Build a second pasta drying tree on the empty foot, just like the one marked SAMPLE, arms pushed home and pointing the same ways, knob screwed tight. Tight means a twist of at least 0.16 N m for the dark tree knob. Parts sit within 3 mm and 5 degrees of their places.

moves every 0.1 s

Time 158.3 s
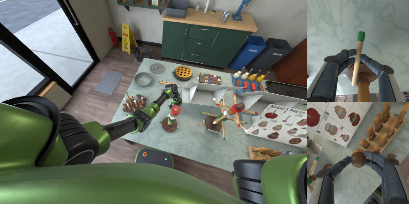C559 R698672253529584546539533414028t500477645i512522646m488522646e604644226 L548707355495600493587501450007t500513645i512489647m488488646e482640301

L505439522507479496500
L503445518506479497500
L499459506504483498500
L496473493502489499500
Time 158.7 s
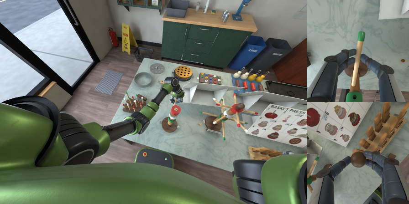C559 R698672253529584546539533414028t500477645i512522646m488522646e604644226 L550689362500600499596500471007t500513645i512489647m488488646e480642299

L494487484
L494494483500498500500
L495498488
hold
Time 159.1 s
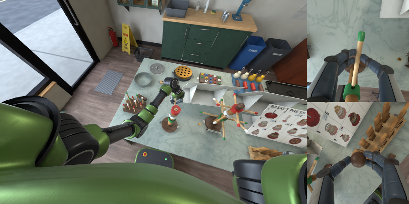C559 R698672253529584546539533414028t500477645i512522646m488522646e604644227 L548685357500600500597500476007t500513645i512489647m488488646e478645295

hold
R499499499
hold
hold
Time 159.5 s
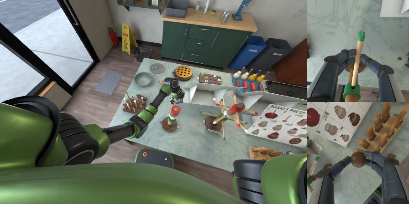C559 R698672252529584546539533414028t500477645i512522646m488522646e604644226 L548685357500600500597500476007t500513645i512489647m488488646e478645294

L499499498502500499500
L499499496
L498499492502500499500
L497499490
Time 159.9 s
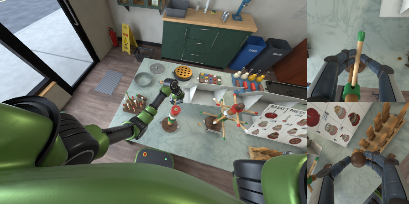C559 R698672252529584546539533414028t500477645i512522646m488522646e604644226 L548685355501600501597499476007t500513645i512489647m488488646e477646293

L497499491
hold
hold
hold
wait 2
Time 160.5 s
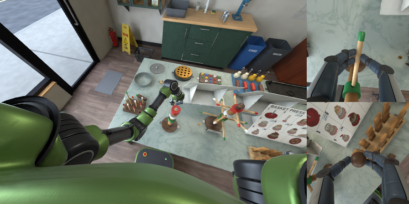C559 R698672253529584546539533414028t500477645i512522646m488522646e604644226 L548685354501600502597499476007t500513645i512489647m488488646e476647292

hold
L498499499
L498499500
hold
L498499500
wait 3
L499499498
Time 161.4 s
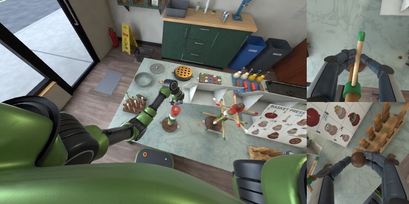C559 R698672253529584546539533414028t500477645i512522646m488522646e604644226 L547685354501600502597499476007t500513645i512489647m488488646e476647292

hold
L498499497
hold
L498499497t500492497i500509496
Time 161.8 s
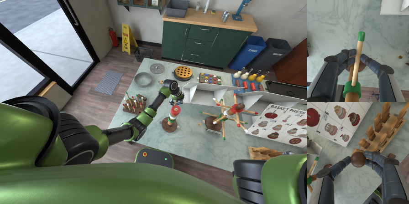C559 R698672253529584546539533414028t500477645i512522646m488522646e604644226 L547685354501600502597499476007t500513645i512489647m488488646e476647291

hold
L498499496
L498499495
L498500495500501500500
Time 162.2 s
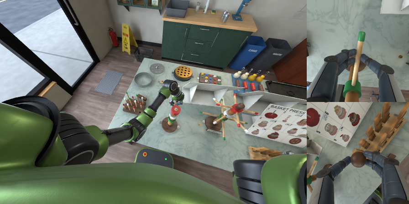C559 R698672253529584546539533414028t500477645i512522646m488522646e604644226 L547685353501600502597499476007t500513645i512490647m488488646e475647291

hold
hold
hold
L498499499
L498499497
